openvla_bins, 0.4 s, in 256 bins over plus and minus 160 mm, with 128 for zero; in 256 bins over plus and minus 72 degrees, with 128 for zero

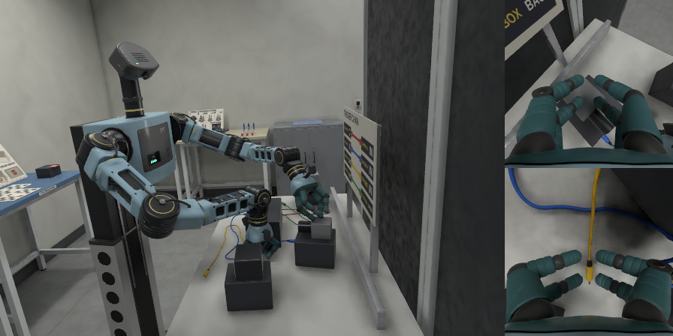R 28 300 1083, 7 96 28, 83 -21 52, 16, tips 19 -16 109, 19 16 109, -19 16 109, -19 -16 109. L 204 139 1027, 39 81 -43, -88 19 -44, 14, tips 19 15 131, 19 -15 131, -19 -15 131, -19 15 131. Base. Camera 1434, -8 -96 -26

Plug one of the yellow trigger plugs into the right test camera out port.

129 138 130 128 128 128 37 128 128 128 128 128 128 128 128 128 128 128 128 128 128 128 128 128 128 32 128 128 128 128 128 128 128 128 128 128 128 128 128 128 128
